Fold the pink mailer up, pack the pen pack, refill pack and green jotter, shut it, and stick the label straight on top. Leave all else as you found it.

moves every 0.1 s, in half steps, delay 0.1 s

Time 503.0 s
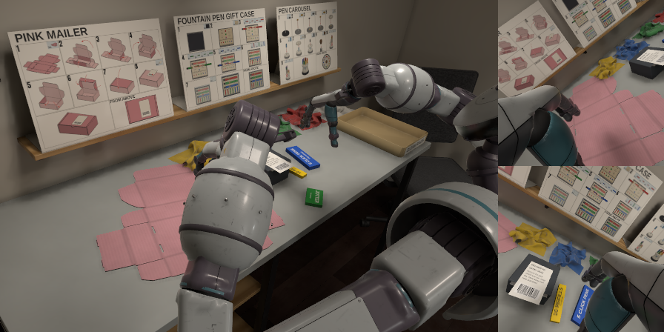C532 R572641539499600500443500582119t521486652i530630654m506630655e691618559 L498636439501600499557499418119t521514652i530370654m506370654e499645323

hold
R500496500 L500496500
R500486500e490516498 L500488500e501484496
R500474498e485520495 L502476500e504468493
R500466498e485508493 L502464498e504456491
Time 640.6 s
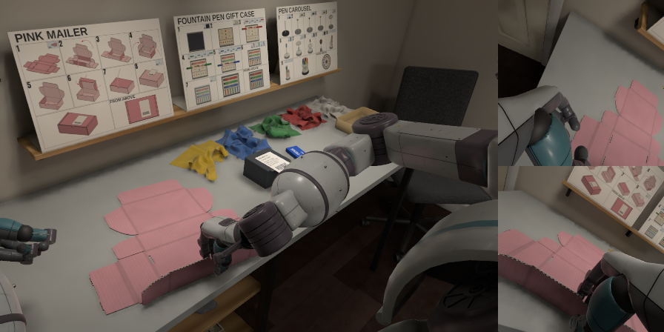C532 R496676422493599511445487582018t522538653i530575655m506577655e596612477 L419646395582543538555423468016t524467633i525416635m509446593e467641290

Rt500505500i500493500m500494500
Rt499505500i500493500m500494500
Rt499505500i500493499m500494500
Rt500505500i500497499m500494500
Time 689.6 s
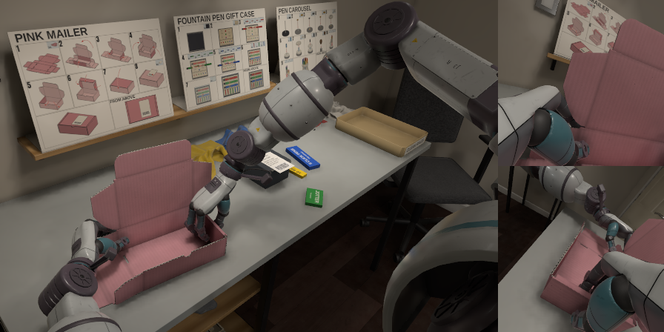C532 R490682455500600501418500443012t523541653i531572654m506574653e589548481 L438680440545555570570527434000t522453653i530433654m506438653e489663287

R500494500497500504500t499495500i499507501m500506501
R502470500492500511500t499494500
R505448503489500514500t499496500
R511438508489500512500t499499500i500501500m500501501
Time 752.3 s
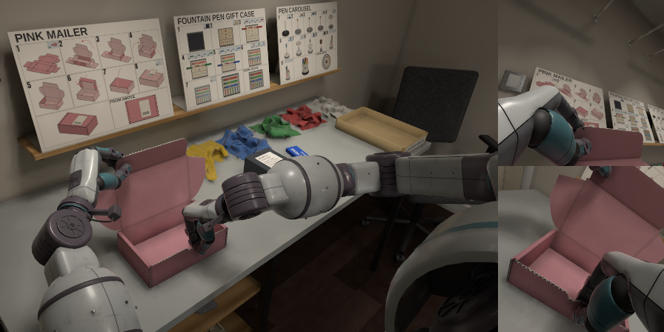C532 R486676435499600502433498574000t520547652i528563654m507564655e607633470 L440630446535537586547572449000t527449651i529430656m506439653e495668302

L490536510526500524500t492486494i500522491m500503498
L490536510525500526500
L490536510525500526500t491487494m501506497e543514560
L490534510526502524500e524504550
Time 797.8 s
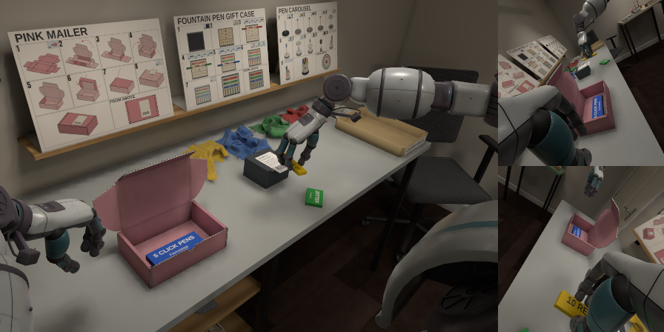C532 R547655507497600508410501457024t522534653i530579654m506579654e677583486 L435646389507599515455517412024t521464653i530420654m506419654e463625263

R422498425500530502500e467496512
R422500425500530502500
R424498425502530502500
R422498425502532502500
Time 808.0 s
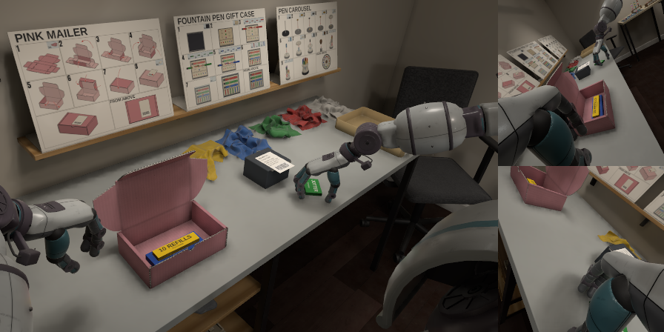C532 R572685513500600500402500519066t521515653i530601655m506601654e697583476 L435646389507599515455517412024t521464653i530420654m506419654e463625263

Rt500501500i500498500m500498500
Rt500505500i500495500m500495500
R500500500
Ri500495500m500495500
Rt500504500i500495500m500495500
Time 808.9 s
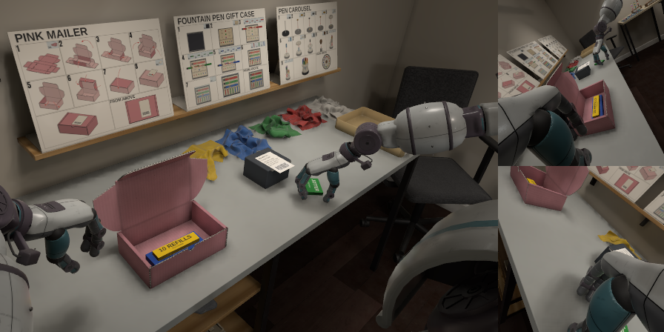C532 R572684513500600500402500519048t522523654i530592655m506591654e697583476 L435646389507599515455517412024t521464653i530420654m506419654e463625263

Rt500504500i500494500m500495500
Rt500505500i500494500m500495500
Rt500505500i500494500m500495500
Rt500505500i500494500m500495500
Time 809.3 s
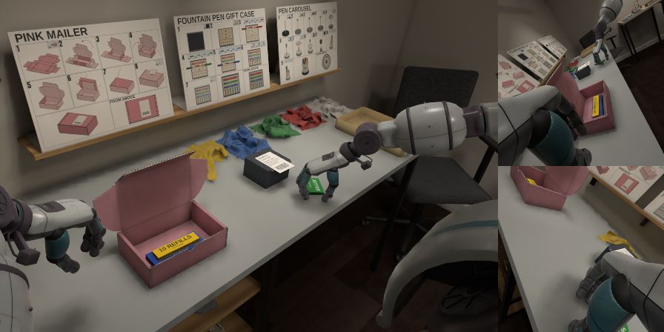C532 R572684513500600500402500519035t522529654i530585655m506584655e697583476 L435646389507599515455517412024t521464653i530420654m506419654e463625263

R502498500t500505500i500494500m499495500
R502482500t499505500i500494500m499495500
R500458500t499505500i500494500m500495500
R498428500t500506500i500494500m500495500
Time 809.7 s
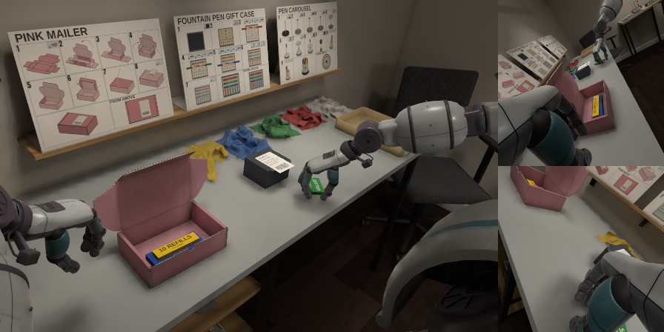C532 R573682513500600500402500519024t521534654i530578655m505578655e697583476 L435646389507599515455517412024t521464653i530420654m506419654e463625263

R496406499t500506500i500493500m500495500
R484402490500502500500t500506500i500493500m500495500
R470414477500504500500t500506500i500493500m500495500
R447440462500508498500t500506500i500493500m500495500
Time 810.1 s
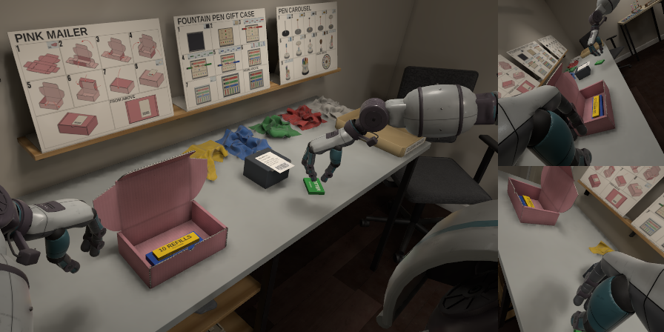C532 R569660510500600500402500520008t521542654i530569655m506571655e701578474 L435646389507599515455517412024t521464653i530420654m506419654e463625263

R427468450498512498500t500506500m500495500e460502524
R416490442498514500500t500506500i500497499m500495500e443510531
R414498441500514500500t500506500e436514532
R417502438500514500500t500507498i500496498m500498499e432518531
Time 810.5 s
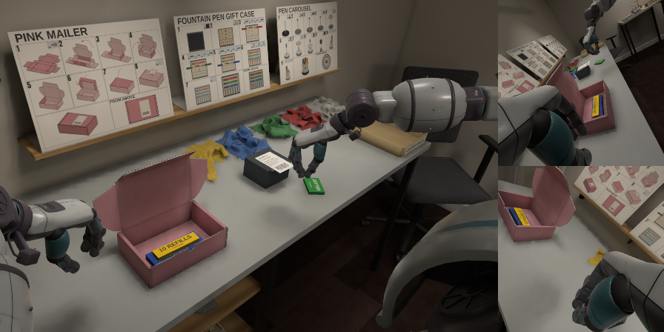C532 R555656500501600499404501529000t522548654i530565655m506566655e694579479 L435646389507599515455517412024t521464653i530420654m506419654e463625263

R417500438502516500500t501509497i500494498m500497499e428520530
R416502440502516500500t501507497i500495498e423524529
R415502439500514500500t500504499i500496499m500499500e415526527
R416502440500514500500t500502499i499497499e407524524
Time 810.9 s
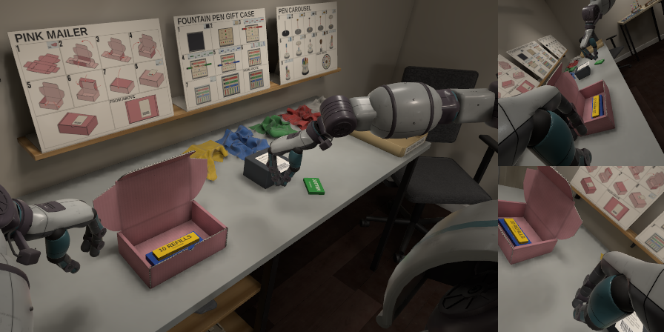C532 R537656487500600500408501540000t521551653i530565655m506563654e677583485 L435646389507599515455517412024t521464653i530420654m506419654e463625263

R416500440502514500500e404524521
R417500438502514500500m500501500e399526516
R417502438502514500500i500497499e393524513
R415500439502514500500
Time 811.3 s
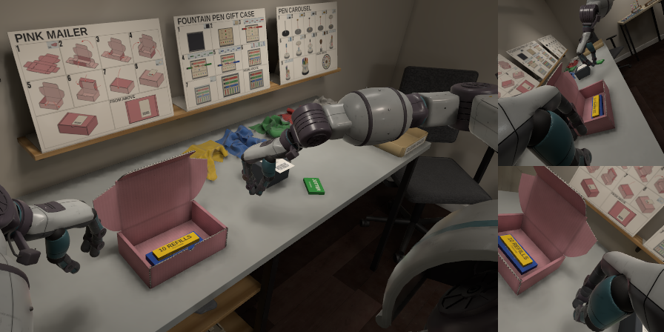C532 R518656473500600500413501550000t521550653i529565655m506563654e656589490 L435646389507599515455517412024t521464653i530420654m506419654e463625263

R416502440500514500500i500498499
R416500440500516500500i500498499e387522495
R416502440502516500500e384518488
R416502440502514500500m500499500e385518482
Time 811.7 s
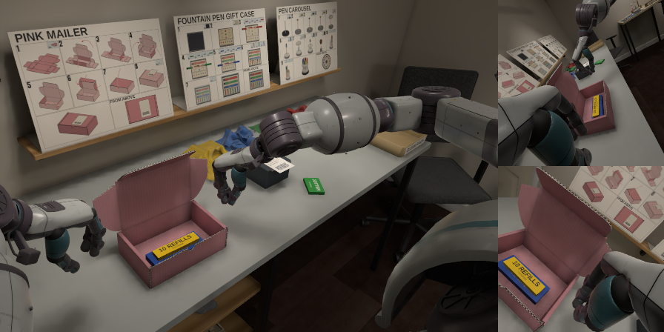C532 R498656459500600499421501561000t521550653i530565655m506564654e626595490 L435646389507599515455517412024t521464653i530420654m506419654e463625263

R416502440502514500500e386518476
R416502440502514500500e387516473
R416502440502514500500e388514467
R425512446502514500500e401518463
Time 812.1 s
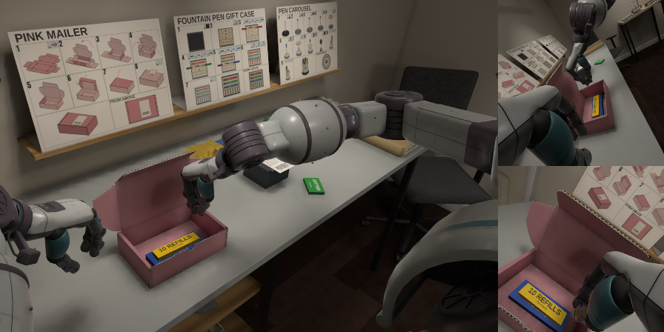C532 R482657447500600500427501568000t521550653i530565655m506563654e607598486 L435646389507599515455517412024t521464653i530420654m506419654e463625263

R438518454502510500500e422520463
R464516474500506500500e456514477
hold
hold
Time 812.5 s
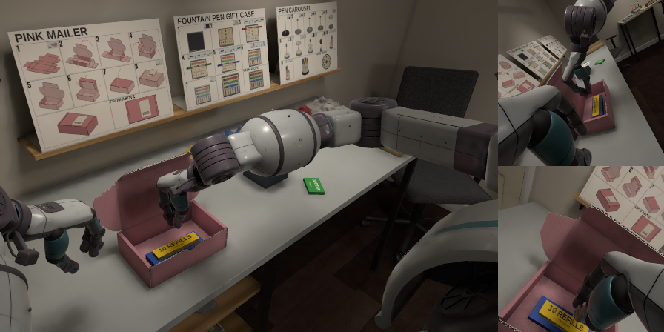C532 R471660439501600500432501573000t521550653i530565655m506563654e590601478 L435646389508599515455517412024t521464653i530420654m506419654e463625263

hold
hold
hold
Rt500499500i500502500m500504501
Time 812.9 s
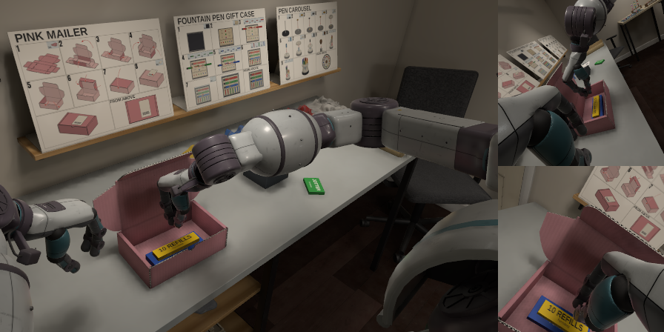C532 R471660439501600500432501573000t521550653i530565655m506563654e590601479 L435646389507599515455517412024t521464653i530420654m506419654e463625263

Rt500482502i501517503m500521503
Rt500464501i501540502m500535502
Rt501464500i500538499m500536499
Rt500474499i499524497m500522498
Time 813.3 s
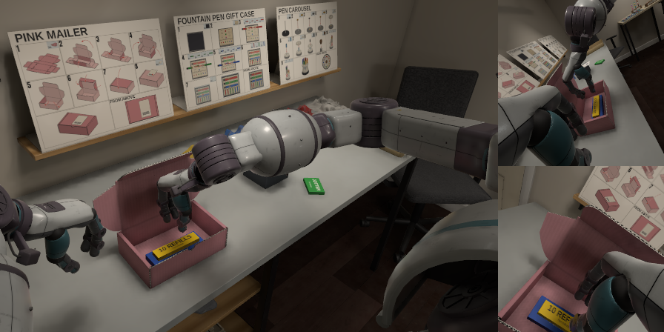C532 R471660439501600500432501573057t521520655i531599657m505596656e590601479 L435646389507599515455517412024t521464653i530420654m506419654e463625263

Rt500488499m500512499
Rm500505499
Ri500501500
hold
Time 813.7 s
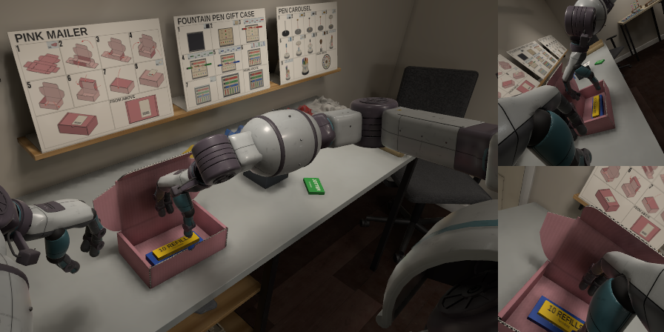C532 R471660439501600500432501573080t521508654i530608655m505608654e590601479 L435646389507599515455517412024t521464653i530420654m506419654e463625263

hold
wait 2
R540498533500506500500t500496500i500504500m500504500
R580498568500514500500t500493500i500508500m500508500e583494536
R597498585500518500500t500490500i500510500m500511501e600490539
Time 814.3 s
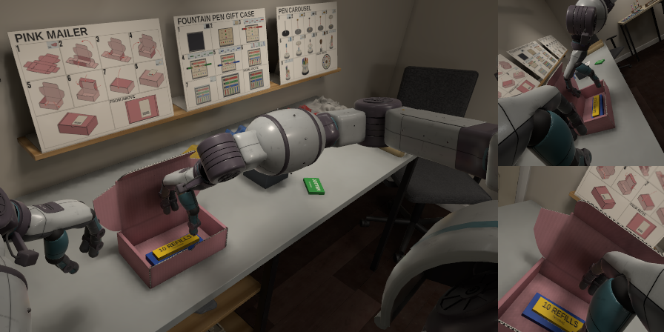C532 R476660444501600500434500575084t521506654i530610655m505610654e593601480 L435646389508599515455517412024t521464653i530420654m506419654e463625263

R597496585500518500500t500489500i500511500m500511501e601486533
R593496583500518500500m500507500e603488527
R592498580500516498500e602488521
R594500579500516498500e601486517
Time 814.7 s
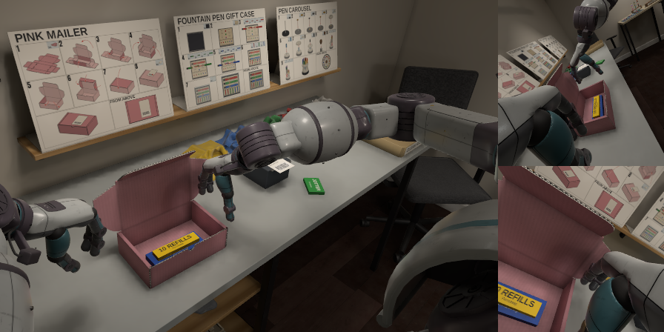C532 R497659462499600500445500583108t521494654i530623655m505622655e616599487 L435646389507599515455517412024t521464653i530420654m506419654e463625263

R594498581500518498500e600484512
R595500583498518498500e599484506
R593496583500516500500e600480502
R594496581500516500500e597482498
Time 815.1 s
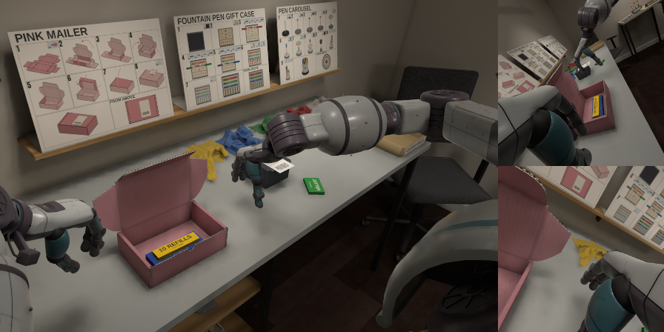C532 R518658480500600500456500590109t521493654i530623655m505622655e638596490 L435646389507599515455517412024t521464653i530420654m506419654e463625263

R592498578500518498500e593480495
R591496582500518498500e589476492
R593498583500516498500e588476488
R594500581500516500500e585480483
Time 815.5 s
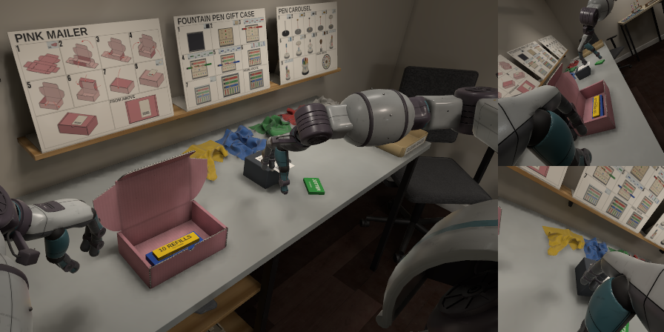C532 R538658498500600500468500595109t521493654i530623655m505622655e659591489 L435646389508599515455517412024t521464653i530420654m506419654e463625263

R592494580500518500500e584480481
R594498581500518500500e576478479
R594500581500518500500e570476478
R590502580500516500500e562478478
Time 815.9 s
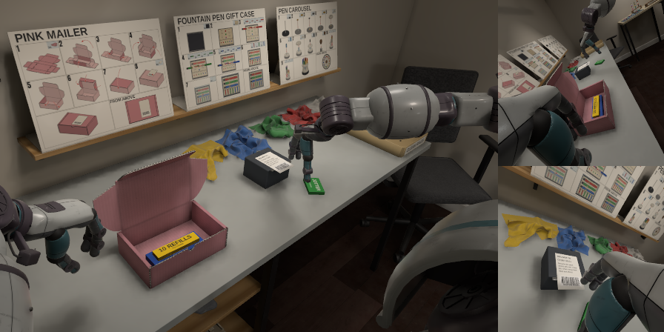C532 R561657518500600499482500598109t521493654i530623655m505622655e681585484 L435646389507599515455517412024t521464653i530420654m506419654e463625263

R583512572500514498500
R557538549502510498500
R528558524502506500500
R511546508
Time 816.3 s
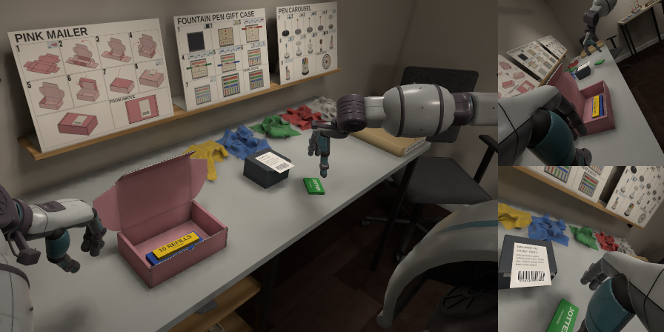C532 R573663529500600500489500599109t521493654i530623655m505622655e689584481 L435646389507599515455517412024t521464653i530420654m506419654e463625263

R502516502
hold
hold
hold
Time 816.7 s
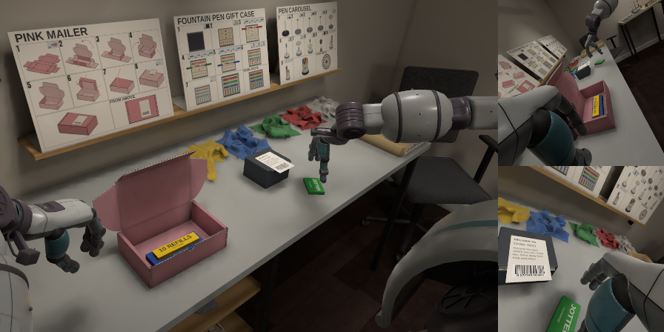C532 R574667529500600500490500599109t521493654i530623655m505622655e689585480 L435646389507599515455517412024t521464653i530420654m506419654e463625263

hold
R497532504t500502500i500497500m500497500
R495560505t500504500i500496500m500495500
R495568503i500496500
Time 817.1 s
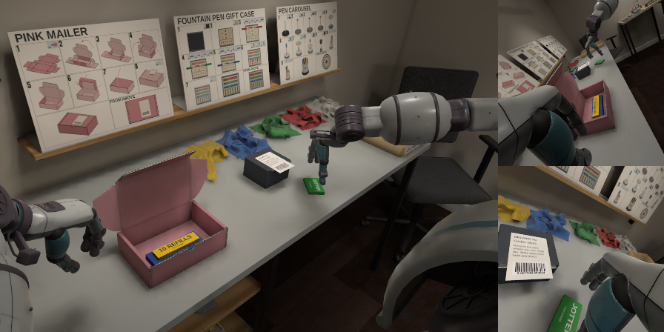C532 R574673530500600500490500599104t521495654i530620655m505620654e687588481 L435646389507599515455517412024t521464653i530420654m506419654e463625263

R497556504t500503500i500497500m500497500e485512505
R500546502t501500500i500499500m500499500
R500536500t500506501i500497501m500497500
R500524498t500501500i500499500m500499500
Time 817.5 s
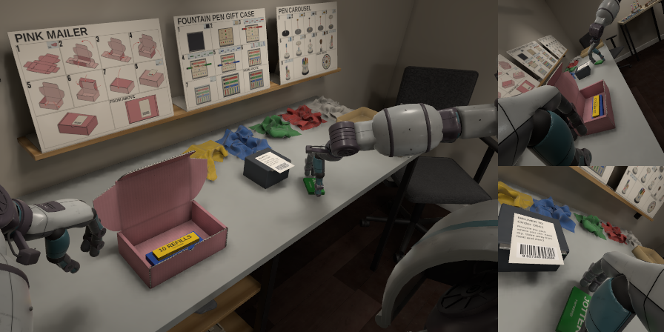C532 R573683531501600500490500599099t521498654i530617655m505617655e684590482 L435646389507599515455517412024t521464653i530420654m506419654e463625263

Rt500502500i500498500m500499500
Rt500507500i500495500m501497500
Rt500515501i500490501m501495500
Rt500497499i500501499m500498500
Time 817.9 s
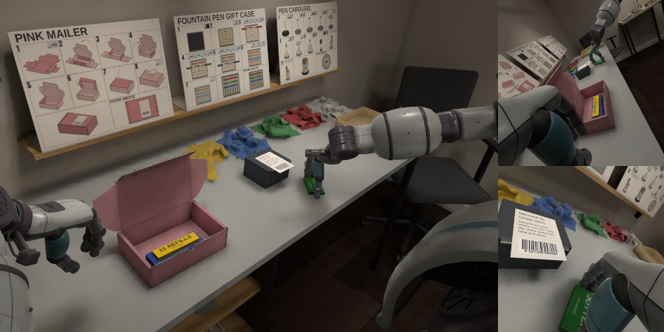C532 R573685531500600501490499599087t521505654i530612655m506614654e684591482 L435646389507599515455517412024t521464653i530420654m506419654e463625263

R502502500t500497499i500500499m500497500
R502502500t500494499i500504499m500495500
Ri500503500
Rm500495500
